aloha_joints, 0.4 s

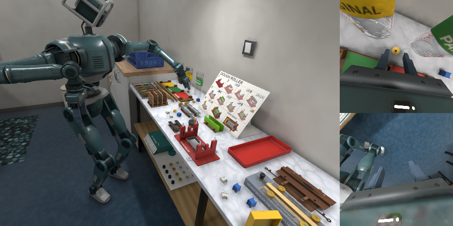R joints 92 96 -90 139 -88 91 12, 270 -347 179, 0 1 -100, 51 -86 -1, 66. L joints 86 78 -112 88 -124 55 -95, 457 585 48, 28 41 -87, 83 -55 1, 37. Torso joints 402. Base. Camera 908 -842 597, -34 81 -48, 91 41 4
[1.495, 1.361, -1.963, 1.542, -2.164, 0.967, -1.664, 0.34, 1.614, 1.678, -1.571, 2.430, -1.535, 1.591, 0.212, 0.60, 0.402, 0.000, 0.000, 0.000]

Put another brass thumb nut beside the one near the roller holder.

[1.458, 1.335, -1.972, 1.487, -2.160, 0.909, -1.668, 0.34, 1.614, 1.678, -1.571, 2.430, -1.535, 1.591, 0.212, 0.60, 0.402, 0.000, 0.000, 0.000]
